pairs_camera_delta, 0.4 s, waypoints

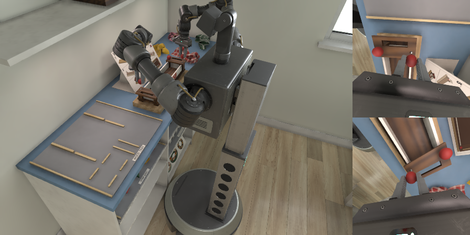R 46 -437 1644, -3 74 67, -77 -44 46, 27. L -210 -217 1380, -2 74 67, -85 -37 38, 27. Base. Camera 948, 3 -74 -67

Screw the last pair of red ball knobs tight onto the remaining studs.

R: position x=+0 y=+0 z=+0 rotation rx=+0.5 ry=-12.2 rz=-11.0 grip=-27 | L: position x=+0 y=+0 z=+1 rotation rx=+1.4 ry=-38.8 rz=-34.9 grip=-27 | base forward=+0 left=+0 turn_left=+0.0
